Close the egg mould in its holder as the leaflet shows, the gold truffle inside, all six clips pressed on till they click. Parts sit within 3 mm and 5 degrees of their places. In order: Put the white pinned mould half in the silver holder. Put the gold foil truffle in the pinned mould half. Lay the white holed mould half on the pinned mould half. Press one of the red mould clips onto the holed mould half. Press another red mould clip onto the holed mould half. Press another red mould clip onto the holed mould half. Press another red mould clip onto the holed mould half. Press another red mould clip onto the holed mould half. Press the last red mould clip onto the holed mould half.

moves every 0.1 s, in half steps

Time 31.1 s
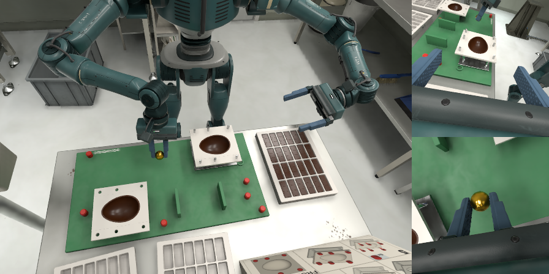C556 R475669343501596471400499492027e407616388 L575638366407531479478500598110e629622453

R612480532504482499500
R612482534504484499500
R610486534504486499500
R608492533502488500500
R601498530502488500500
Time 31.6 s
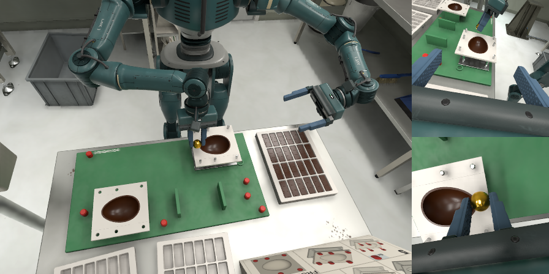C556 R507665353505597476403499477027e430617380 L575638366407531479478500598110e629622453

R582500525502488500500
R556500518502492498500
R526502507500496498500
R509502502
hold
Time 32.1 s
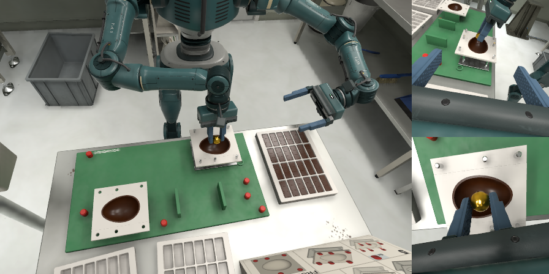C556 R519665357507597477404500471027e441617378 L575638366407531479478500598110e629622453

hold
R498514500
R498530500
R498544500
R498546500
R498538500
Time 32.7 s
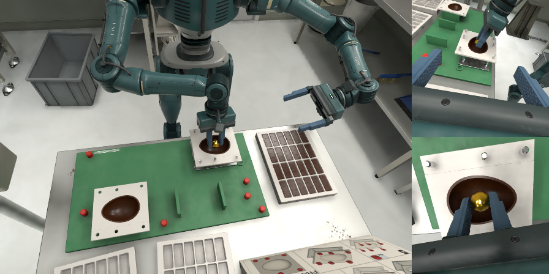C556 R519673357507597477404500471027e440621380 L575638366407531479478500598110e629622453

R498526500
R500518500
R500516500
R500510500
hold
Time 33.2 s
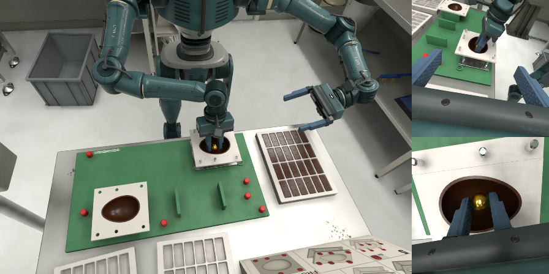C556 R519678357507597477404500471027e440623380 L575638366407531479478500598110e629622453

R500500500500500502500
hold
hold
R500500500500500500514
R500500500500500500506
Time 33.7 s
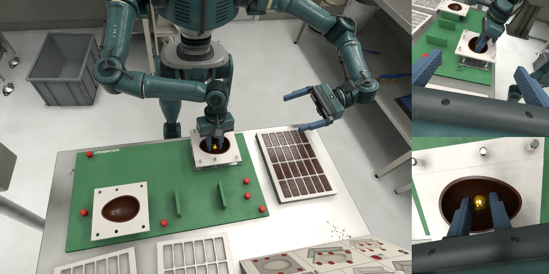C556 R519678357506597477404499471029e441623380 L575638366407531479478500598110e629622453

hold
hold
hold
hold
R499478506
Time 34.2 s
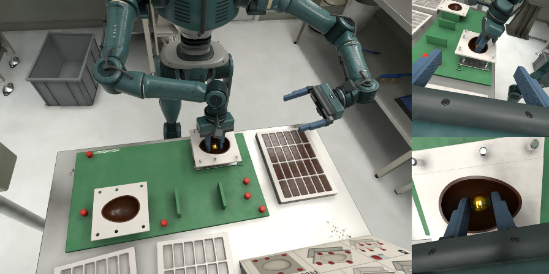C556 R519678357506597477404499471033e441623380 L575638366407531479478500598110e629622453

R495456507
R481444495
R463448474498502502512
R441458448497502507500
R425472427496504509500
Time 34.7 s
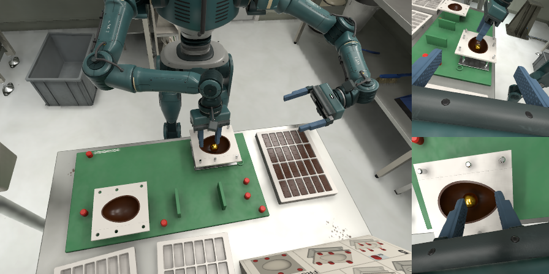C556 R512666353504597476404497472045e435617379 L575638366407531479478500598110e629622453

R417486416496504509500
R415496414494504509500
R415500414494504511500
R415502414494506511500
R417502416494506511500
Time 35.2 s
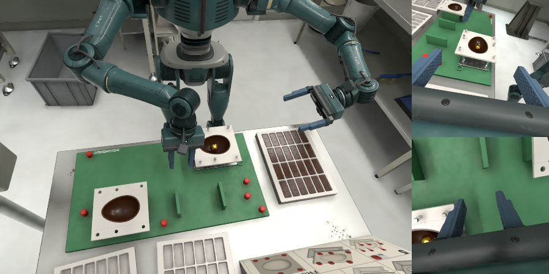C556 R490664330495596471404487476045e426613379 L575638366407531479478500598110e629622453

R415502414492506512500
R417500418494504509500
R420498421493504507500
R438496438495502505500
R460496459497502505500
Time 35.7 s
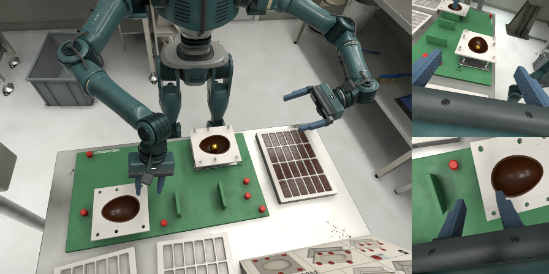C556 R472665311487593467404479480045e423610380 L575638366407531479478500598110e629622453

R480498479
R495500493498500502500
hold
hold
R500516498
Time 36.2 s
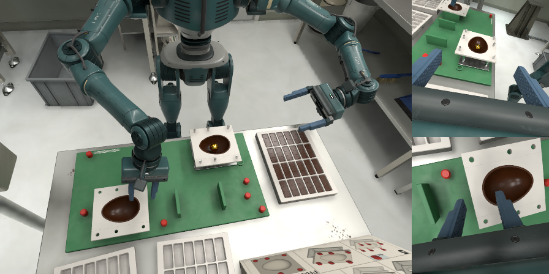C556 R468664307485593466405477481045e424610379 L575638366407531479478500598110e629622453

R499532496
R497542494500498498500
R497540493
R497534493
R499528492
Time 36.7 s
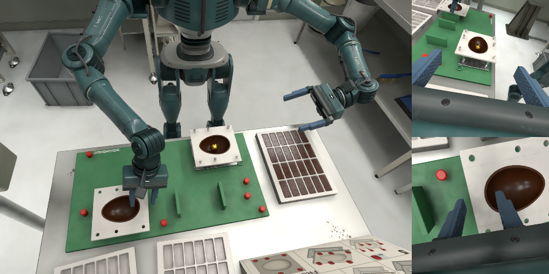C556 R467673305486593466404478480045e425614380 L575638366407531479478500598110e629622453

R497524493
R497520493
R497512496
hold
hold
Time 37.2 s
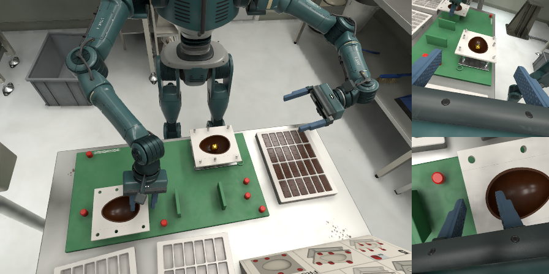C556 R467677304486593466405478480045e426616380 L575638366407531479478500598110e629622453

R500500500500500500460
R500500500500500500460
R500500500500500500460
R500498500500500500465
hold
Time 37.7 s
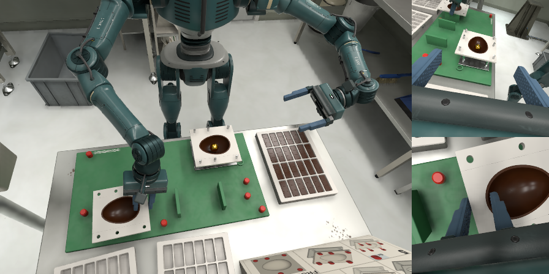C556 R467677304486593466405478480030e426616380 L575638366407531479478500598110e629622453

hold
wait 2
R497478496
R497454496
R502436500501506496500
R512434510506512487500
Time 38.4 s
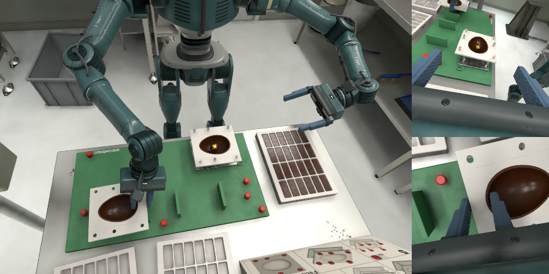C556 R467670304487593466404479481030e425612379 L575638366407531479478500598110e629622452

R528440519509522474500
R540448527515532463500
R549456534519536458500
R551456533518538456500
R553464535519538458500
